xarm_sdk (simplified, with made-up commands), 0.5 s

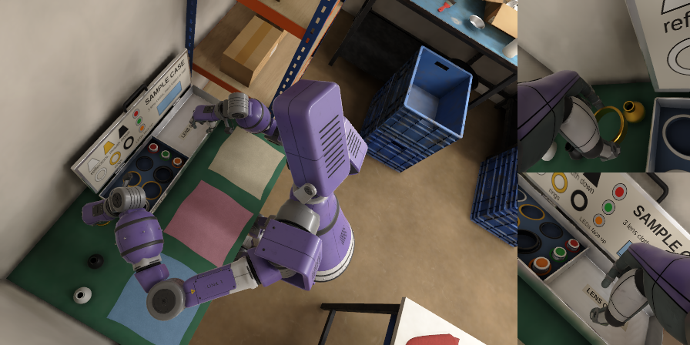R 485 -151 142, 0 0 -100, 98 20 0, 22, tips 15 21 124, 15 73 125, 6 44 74, -10 40 66. L 596 292 100, 0 0 -100, -79 -61 0, 37, tips 15 -11 124, 15 -81 125, 6 -45 63, -10 -43 55. Base. Camera 253 411 1175, -3 -45 -89, -87 -42 25
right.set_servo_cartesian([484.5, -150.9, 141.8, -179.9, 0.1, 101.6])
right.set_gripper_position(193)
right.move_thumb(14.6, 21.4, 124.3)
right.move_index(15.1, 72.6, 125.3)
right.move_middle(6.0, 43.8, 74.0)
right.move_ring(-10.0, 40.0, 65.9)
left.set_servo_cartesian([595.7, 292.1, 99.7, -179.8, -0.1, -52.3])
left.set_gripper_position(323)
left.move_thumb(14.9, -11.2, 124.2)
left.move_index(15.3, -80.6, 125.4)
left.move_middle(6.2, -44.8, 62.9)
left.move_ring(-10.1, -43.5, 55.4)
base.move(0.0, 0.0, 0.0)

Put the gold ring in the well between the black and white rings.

right.set_servo_cartesian([484.6, -150.9, 141.8, -179.9, 0.1, 101.8])
right.set_gripper_position(195)
right.move_thumb(14.7, 22.0, 124.4)
right.move_index(15.0, 71.7, 125.2)
right.move_middle(5.9, 44.0, 74.3)
right.move_ring(-10.0, 39.9, 66.0)
left.set_servo_cartesian([568.4, 222.8, 99.7, -179.8, -0.1, -52.9])
left.set_gripper_position(190)
left.move_thumb(16.8, -22.3, 124.1)
left.move_index(16.1, -70.0, 124.5)
left.move_middle(6.2, -44.9, 62.9)
left.move_ring(-10.1, -43.5, 55.3)
base.move(0.0, 0.1, 0.0)
